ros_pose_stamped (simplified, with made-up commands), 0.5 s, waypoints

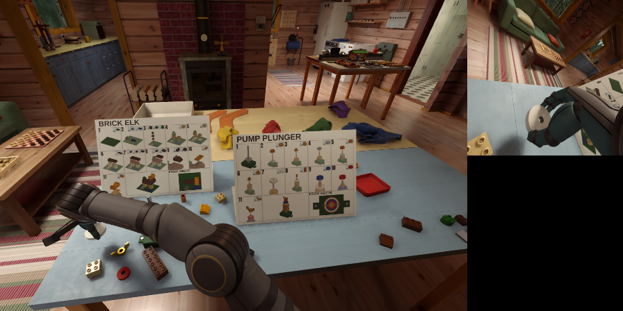R 424 518 853, 0 0 -100, 77 64 0, 44, tips 13 12 105, 20 68 106, 5 67 105. Base. Head -5 34. Camera 28 152 1356, 83 -7 -56, -9 -100 0
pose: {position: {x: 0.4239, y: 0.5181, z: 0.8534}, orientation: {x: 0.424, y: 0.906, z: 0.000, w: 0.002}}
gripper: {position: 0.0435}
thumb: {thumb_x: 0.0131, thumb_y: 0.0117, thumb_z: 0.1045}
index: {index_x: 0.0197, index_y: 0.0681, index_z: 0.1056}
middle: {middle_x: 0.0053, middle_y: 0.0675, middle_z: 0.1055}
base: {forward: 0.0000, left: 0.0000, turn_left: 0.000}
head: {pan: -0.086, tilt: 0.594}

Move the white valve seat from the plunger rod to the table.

pose: {position: {x: 0.4229, y: 0.5253, z: 0.7943}, orientation: {x: 0.423, y: 0.906, z: 0.002, w: 0.002}}
gripper: {position: 0.0297}
thumb: {thumb_x: 0.0139, thumb_y: 0.0228, thumb_z: 0.1033}
index: {index_x: 0.0191, index_y: 0.0634, index_z: 0.1053}
middle: {middle_x: 0.0054, middle_y: 0.0611, middle_z: 0.1044}
head: {pan: -0.084, tilt: 0.593}
